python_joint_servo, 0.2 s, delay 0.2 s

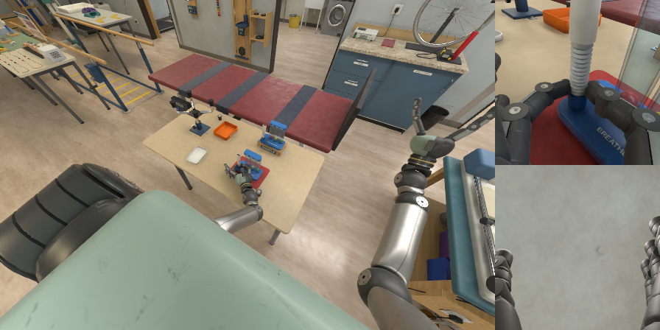R joints 30 -1 11 69 -22 40 -126, 771 -240 1309, 62 10 77, 26 91 -33, 126, tips 0 -75 145, 23 74 147, 0 74 147, -23 74 147. L joints 8 0 -23 50 66 1 121, 565 376 823, 67 72 -15, 73 -68 -2, 9, tips 0 15 144, 23 -77 146, 0 -12 146, -23 -78 145. Torso joints 873. Base. Head 32 53. Camera 112 36 1591, 51 32 -80, 53 -85 0
right.servo_j([0.528, -0.021, 0.186, 1.202, -0.378, 0.707, -2.194])
right.gripper.move(0.126)
right.move_thumb(0.000, -0.075, 0.145)
right.move_index(0.023, 0.074, 0.147)
right.move_middle(0.000, 0.074, 0.147)
right.move_ring(-0.023, 0.074, 0.147)
left.servo_j([0.147, 0.005, -0.393, 0.864, 1.153, 0.011, 2.108])
left.gripper.move(0.009)
left.move_thumb(0.000, 0.015, 0.144)
left.move_index(0.023, -0.077, 0.146)
left.move_middle(0.000, -0.012, 0.146)
left.move_ring(-0.023, -0.078, 0.145)
torso.move(0.873)
base.move(0.000, 0.000, 0.000)
head.move(0.559, 0.933)

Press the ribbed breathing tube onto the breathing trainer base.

right.servo_j([0.535, -0.021, 0.183, 1.195, -0.376, 0.706, -2.197])
left.servo_j([0.155, 0.000, -0.386, 0.831, 1.135, 0.007, 2.118])
left.gripper.move(0.000)
left.move_thumb(0.000, -0.020, 0.120)
left.move_middle(0.000, 0.038, 0.103)
left.move_ring(-0.023, -0.077, 0.145)
torso.move(0.872)
head.move(0.558, 0.933)
